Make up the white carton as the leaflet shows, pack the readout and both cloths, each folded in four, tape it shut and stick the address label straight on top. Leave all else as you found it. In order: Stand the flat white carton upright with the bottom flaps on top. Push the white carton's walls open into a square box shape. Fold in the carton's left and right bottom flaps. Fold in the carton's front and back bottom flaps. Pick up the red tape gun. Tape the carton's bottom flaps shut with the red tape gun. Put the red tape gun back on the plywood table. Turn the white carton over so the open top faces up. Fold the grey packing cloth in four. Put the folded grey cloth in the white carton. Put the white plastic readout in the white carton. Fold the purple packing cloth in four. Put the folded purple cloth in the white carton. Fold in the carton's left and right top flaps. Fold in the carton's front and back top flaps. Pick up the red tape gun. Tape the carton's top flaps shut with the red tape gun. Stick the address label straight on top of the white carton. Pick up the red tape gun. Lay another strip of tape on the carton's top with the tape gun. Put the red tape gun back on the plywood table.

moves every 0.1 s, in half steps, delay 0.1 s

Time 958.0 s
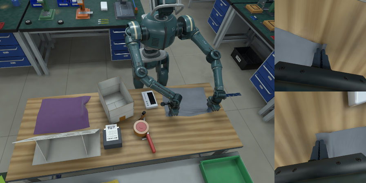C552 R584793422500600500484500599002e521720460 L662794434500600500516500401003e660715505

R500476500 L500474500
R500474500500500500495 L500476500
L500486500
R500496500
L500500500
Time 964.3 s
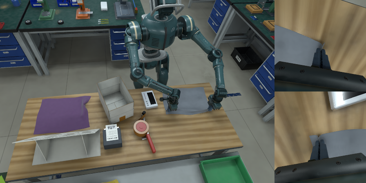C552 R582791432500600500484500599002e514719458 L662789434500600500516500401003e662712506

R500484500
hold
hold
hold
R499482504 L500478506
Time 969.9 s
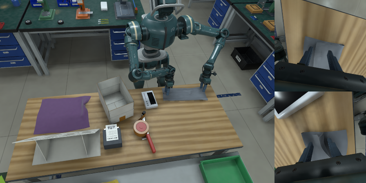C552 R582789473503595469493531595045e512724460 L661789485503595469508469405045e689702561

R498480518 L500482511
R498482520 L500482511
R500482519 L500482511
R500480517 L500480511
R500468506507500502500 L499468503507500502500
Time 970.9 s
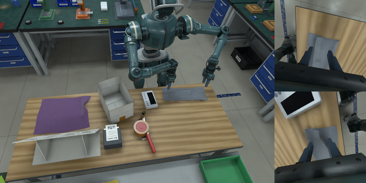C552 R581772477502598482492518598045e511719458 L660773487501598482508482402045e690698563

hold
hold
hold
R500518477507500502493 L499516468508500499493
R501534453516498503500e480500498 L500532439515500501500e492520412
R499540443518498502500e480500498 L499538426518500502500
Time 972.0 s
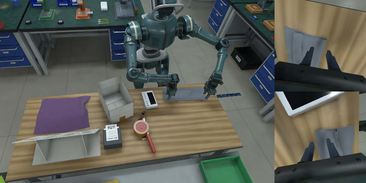C552 R582784458500600502490498600038e507720458 L660785463499600502508502400038e682706532

R501528502 L503528501
R500526500 L501526502
R500516500 L500516500
hold
hold
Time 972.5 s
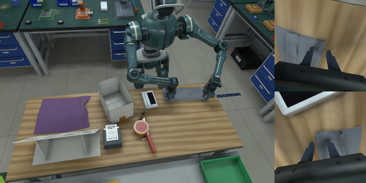C552 R582790458500600502490498600038e508723459 L660791463500600502508502400038e680709529

hold
R499504498 L500504500
R499508498 L500508500
R500510500 L500510500
R500510500 L500508500
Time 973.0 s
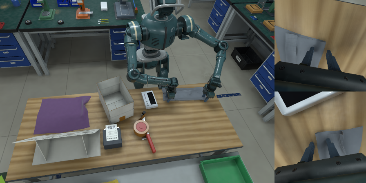C552 R582791458500600502490498600038e508724459 L660792463500600502508502400038e680710529

R499508498 L500508500
R499508498 L500508500
hold
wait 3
R500502500 L500502500
R500504500500500500496 L500502500500500500496
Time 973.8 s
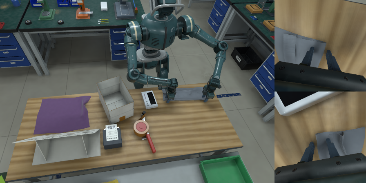C552 R582793458500600502491498600038e508724460 L660794463500600502508502400038e679711529

R501504502 L501502502
R499502504500500500494 L499502504500500500494
R499502504 L499502504
R499502504500500500494 L499502504500500500493
R500502506 L500502506
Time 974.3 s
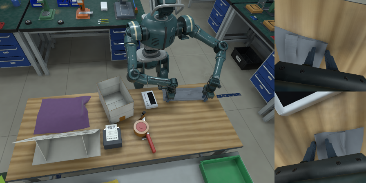C552 R582793459500600502490498600025e508725460 L660794464500600502508502400025e680711529

R499502504498500501496 L499502504500500500497
R499502504 L499502504
R499502504500500500495 L500502506500500500494
R499502504 L500502506
R499502504500500500493 L500502506500500500493
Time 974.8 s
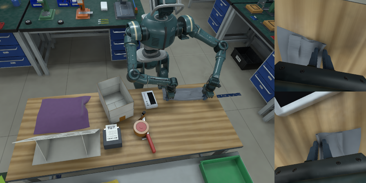C552 R582793460500600502490498600015e508725460 L660794465500600502508502400015e680710530

R498502507500500500493 L500502506500500500493
R498502507 L500502506500500500495
R498502505500500500495 L501502504500500500495
R499502504 L502502506
R499502504 L500502506
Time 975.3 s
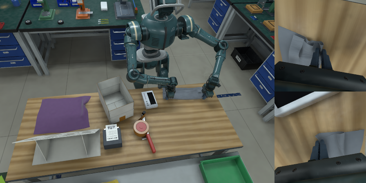C552 R582793461500600501490499600002e508725460 L660794466500600501508501400008e681710531

R500502506 L502502506
L501502504
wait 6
R500500500 L500500500
R500498500 L502498499
R499496498 L502496499
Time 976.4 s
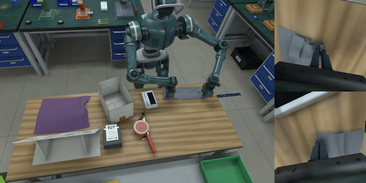C552 R582793462500600502490498600002e508725460 L660794467500600502508502400008e681710532

R499494498
R500494500 L499494498
R500494500 L499492498
R499486503 L501486502
R499478504 L501480504
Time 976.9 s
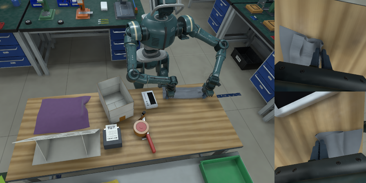C552 R582792462500600502490498600002e507725460 L660792467500600502508502400008e681710532

R499474504 L500474506
R498474505 L500474506
R499476504 L499476504
R499476504 L499476504
R499474504 L500474506
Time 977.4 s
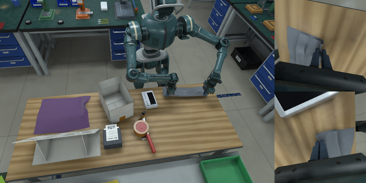C552 R582785464500600502490499600002e507722459 L660786469500600501508501400008e683707535

R499478504e502484493 L500476506
R499486504 L499486503
L500496500
hold
hold
hold
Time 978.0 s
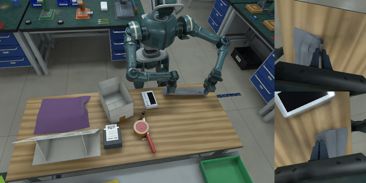C552 R582781465500600502490498600002e507720458 L660781470500600502508502400008e684705536

R500478500 L500478500
R500456500 L500454500e506478504
R499448498 L500446500e506476504
R501448497 L500448500e506476504
R500448500 L500448500e504482505
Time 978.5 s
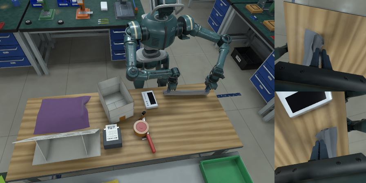C552 R582772465500600502490498600002e506716456 L659772470500600501508501400008e685701537

R500446500 L500448500e504482505
R499446498 L500448500
R500448500 L500448500
R500448500 L502448499
R502448499 L502448499
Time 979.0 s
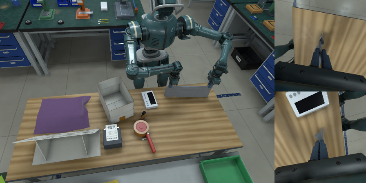C552 R582757465500600502490498600002e507710454 L659758470500600501508501400008e686696538

R501450497 L500448500
R500452500 L500452500
R500470500 L500472500
L500490500
hold
